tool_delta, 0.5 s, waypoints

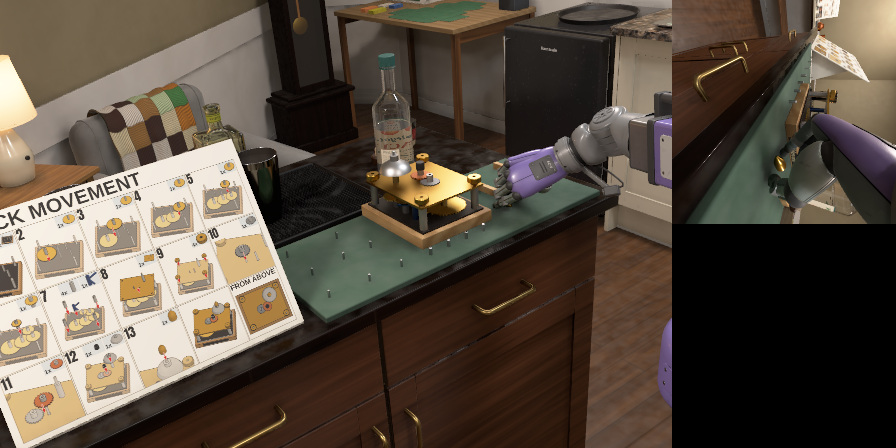R 255 574 1163, -32 67 67, -91 0 -42, 13, tips 15 26 122, 15 70 123, 6 37 87, -8 31 79, -18 32 71. Base. Camera 599, -5 45 89, 99 12 0

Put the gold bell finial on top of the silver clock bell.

R500500501500500500488t500510500i500495499m500500500r500500499l501500500
